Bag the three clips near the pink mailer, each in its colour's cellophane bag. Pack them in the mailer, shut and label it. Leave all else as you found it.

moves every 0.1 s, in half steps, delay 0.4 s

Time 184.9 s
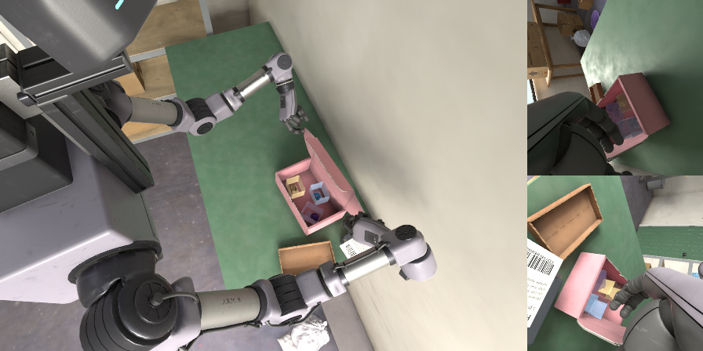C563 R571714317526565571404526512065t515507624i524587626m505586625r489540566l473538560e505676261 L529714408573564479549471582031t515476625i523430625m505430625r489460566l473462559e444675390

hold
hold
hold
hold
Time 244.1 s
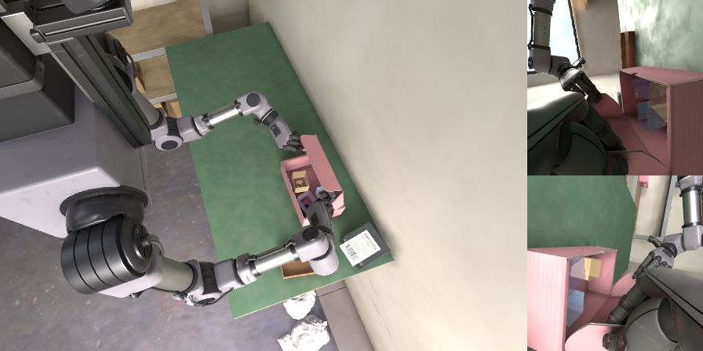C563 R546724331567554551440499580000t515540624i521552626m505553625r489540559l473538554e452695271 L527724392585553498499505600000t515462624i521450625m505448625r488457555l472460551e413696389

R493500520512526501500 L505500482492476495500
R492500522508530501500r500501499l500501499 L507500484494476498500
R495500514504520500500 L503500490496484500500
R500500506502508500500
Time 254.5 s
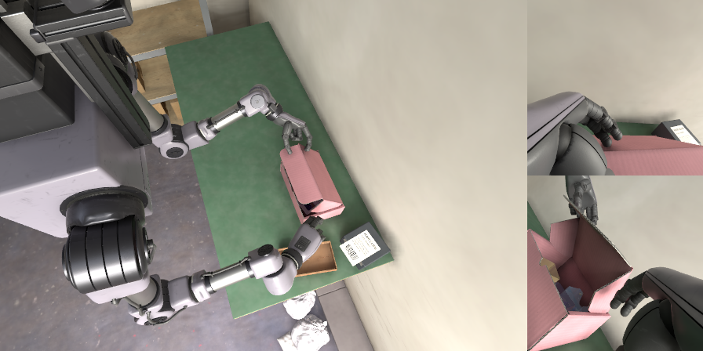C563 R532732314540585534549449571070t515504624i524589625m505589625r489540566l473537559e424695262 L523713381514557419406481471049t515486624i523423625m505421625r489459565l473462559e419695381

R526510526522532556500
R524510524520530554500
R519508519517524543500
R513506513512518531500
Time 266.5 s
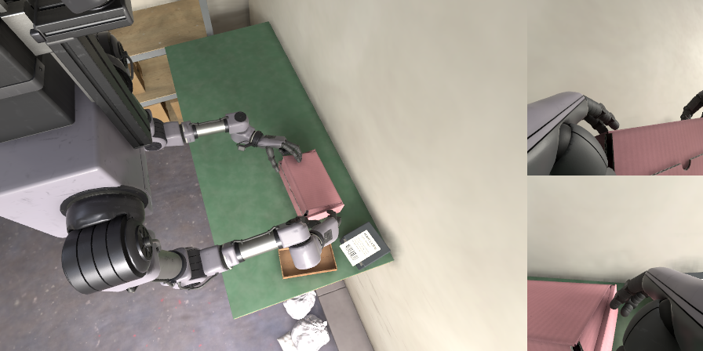C563 R538736327485579560598503521069t515505624i524588626m505589625r489540566l473538560e441696280 L515739381550560437418557489084t515503625i525404626m505404625r489460566l473462560e399696389

L500516506509510509500
L500512504506506506500
Lm500502501
R500500500 L500500500
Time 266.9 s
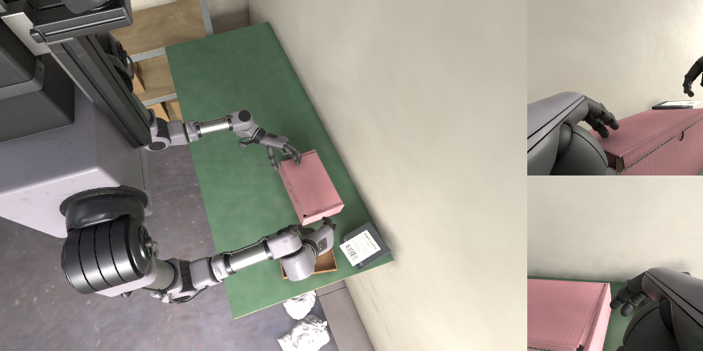C563 R532730320485579560598503520069t515505624i524588626m505589625r489540566l473538560e435697272 L514744383538572442414550505083t515503625i525404626m505406625r489460566l473462560e403696389

L500486500m500504501
L502464498
L502444498m500499500
L500442498m500497500
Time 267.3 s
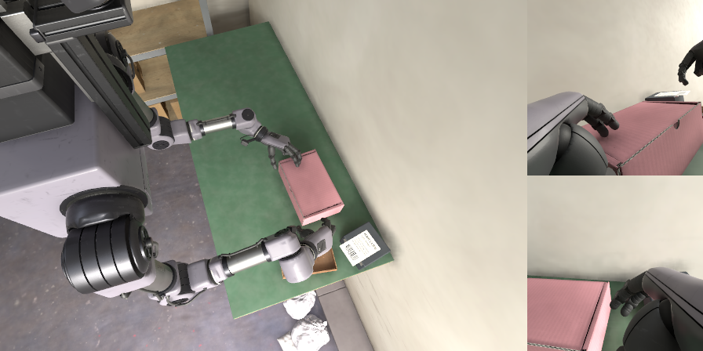C563 R532730319485579560598503521069t515505624i524588626m505589625r489540566l473538560e435697271 L514745384533575443413547512084t515503625i525404626m505404625r489460566l473462560e405696390

L500454500
L500470500
hold
hold
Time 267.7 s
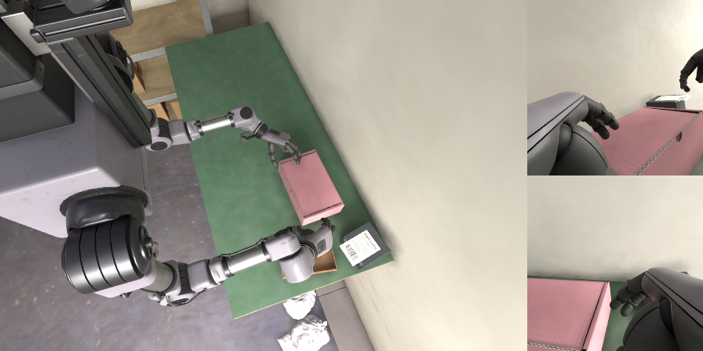C563 R532730319485579560598503521069t515505624i524588626m505589625r489540566l473538560e435697271 L514738384532576443412546512082t515503625i525404626m505407626r489460566l473462560e404696389

hold
hold
hold
hold
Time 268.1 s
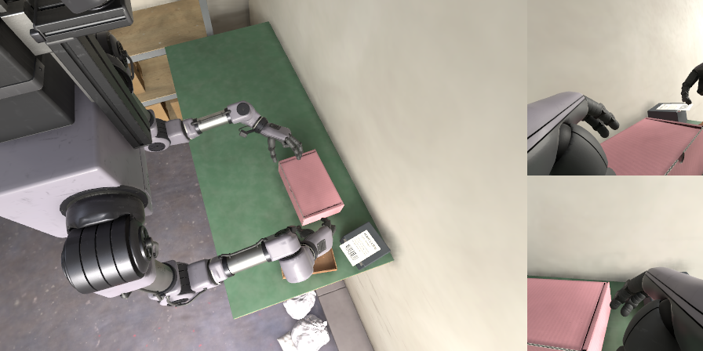C563 R532730319485579560598503521069t515505624i524588626m505589625r489540566l473538560e435697271 L514731384532576444412546512083t515503625i525404626m505405626r489460566l473462560e402696388

hold
hold
hold
hold
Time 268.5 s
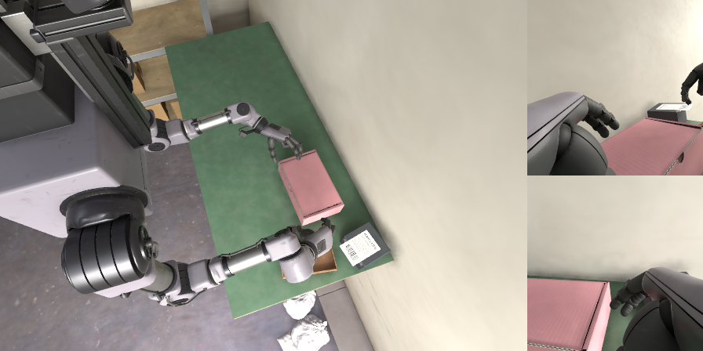C563 R532730319485579560598503521069t515505624i524588626m505589625r489540566l473538560e435697271 L514731384532576443412546512083t515503625i525404626m505405626r489460566l473462560e402696388

hold
hold
hold
hold
Rt500499500i500502500m500499500
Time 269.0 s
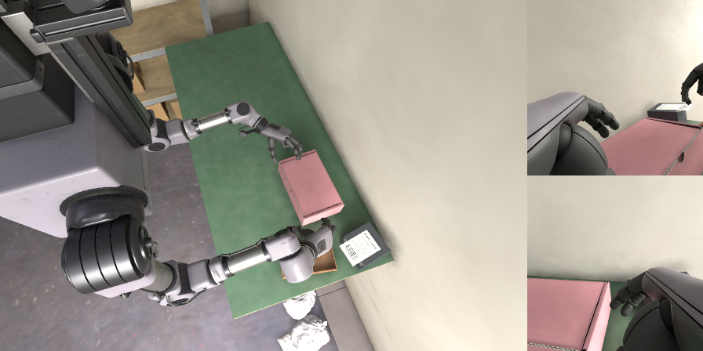C563 R532730319485579560598503521069t515505624i524588626m505589625r489540566l473538560e435697271 L514731384532576443412546512083t515503625i525404626m505405626r489460566l473462560e402696388

Rt500495501i500506501m500486496
Rt500489500i501508500m500466481
Rt501488499i501512499m500461463
Rt501488498i501508499m500471460
Ri500506499
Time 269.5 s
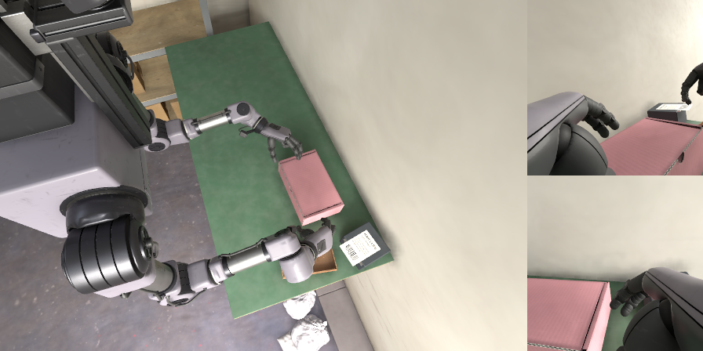C563 R532730319485579560598503521070t515505624i524589626m505589625r489540566l473538560e435697271 L514731384532576443412546512083t515503625i525404626m505405626r489460566l473462560e402696388

Rt500496499i500503499
Rm500499493
hold
Rm500500496
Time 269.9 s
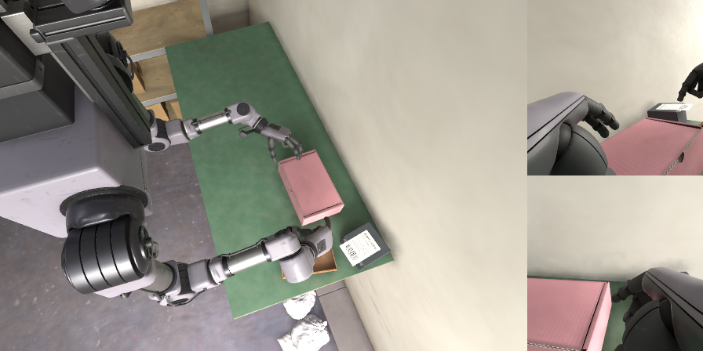C563 R532730319485579560598503521068t515492624i526602625m505547590r489540566l473538560e435697271 L514731384532576443412546512083t515503625i525404626m505405626r489460566l473462560e402696388

hold
Rt500505501i500497501 Lt500501500
R507500488504502500500t500510501i499491501 L506496498502504496500t500498500i500504500m500503500
R518502471508502499500t500512501i499488501 L516490499505510490500t500494500i499507500m500506500
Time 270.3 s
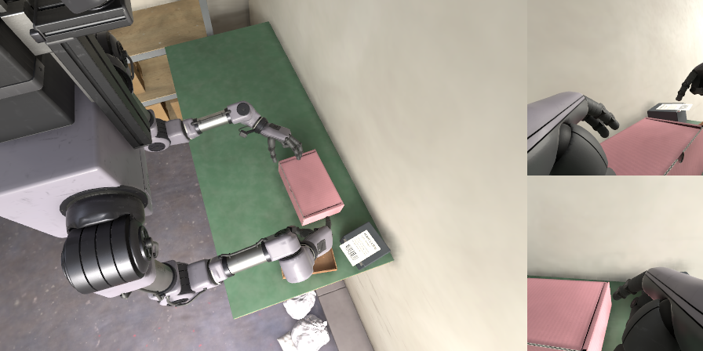C563 R532730319485579560598503521072t515488623i526605624m505544576r489540566l473538560e435697271 L514731384532576443412546512083t515503625i525404626m505405626r489460566l473462560e402696388

R536504446514504497500t500512500i499488500 L532484496509518483500t500491500i499510500m500510500
R549506429520508497500t499511500i499490500 L544478495514526475500t500491500i499510500m500511500
R554506422522508498500t499511500i499490500 L549474493514528471500t500491500i499511500m500511500
R554508418524508496500t500511500i499490500 L550472496516530471500t500491500i499511500m500511500
R554506418524510496500t500511500i499489500 L548472495516530471500t500492500i499511500m500511500
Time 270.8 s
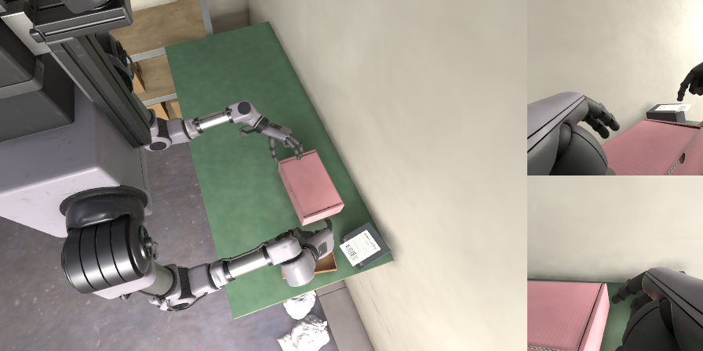C563 R533730316486577562598502520058t516497624i525596626m505544574r489540566l473538560e436696266 L515730384532576444414548516078t515501625i525408626m505407626r489460566l473462560e404696389

R552506419522510498500t500511500i499489500 L548474495516528471500t500492499i500505499m500506499
R552508421524510502500t500509500i499489500 L540478499514524477500t500491499i500505499m500505499
R551510425525514510500t500507500i499490500 L530484498509518483500t500500499
R540512445522518526500t500507500i499495500 L516492499505510490500t500496499i500505500m500506499r500499499l500500499
